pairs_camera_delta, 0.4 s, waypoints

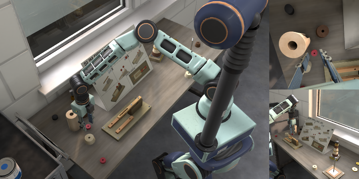R -233 169 1336, 0 67 74, 53 -62 57, 44. Base. Camera 1135, 0 -68 -73

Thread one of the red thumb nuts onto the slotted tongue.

position x=+1 y=+9 z=+10 rotation rx=+0.0 ry=+0.1 rz=+0.1
